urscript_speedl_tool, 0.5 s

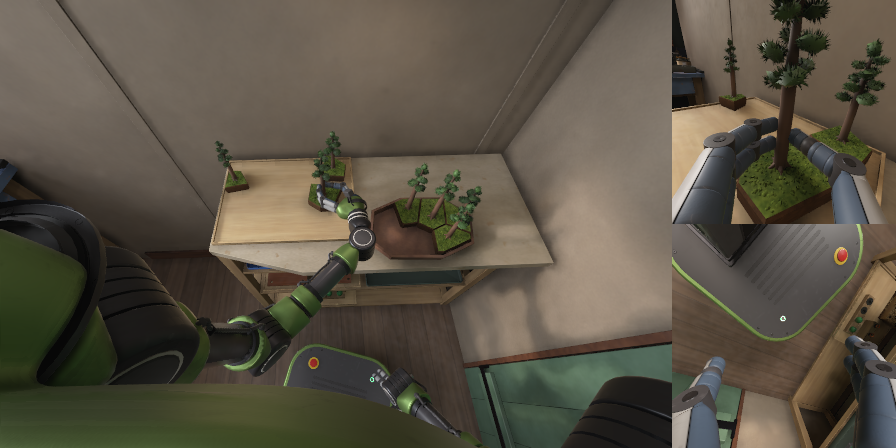R 187 1100 -27, -12 98 16, -57 -20 79, 126, tips 0 -75 146, 12 74 147, -12 74 147. L -37 677 536, -70 7 71, 71 0 71, 10, tips 0 13 145, 12 -13 147, -12 -14 147. Camera 1626, 0 86 51, 100 0 0

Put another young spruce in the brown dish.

speedl(in_tool([0.000, 0.001, 0.000, 0.00, 0.00, 0.00]), a=5) # right
rq_move(0) # right
set_thumb([0.000, 0.000, 0.000]) # right
set_index([0.000, 0.000, 0.000]) # right
set_middle([0.000, 0.000, 0.000]) # right
speedl(in_tool([0.007, -0.044, 0.077, -0.49, 0.03, 0.00]), a=5) # left
rq_move(255) # left
set_thumb([0.000, 0.000, 0.000]) # left
set_index([0.000, 0.000, 0.000]) # left
set_middle([0.000, 0.000, 0.000]) # left
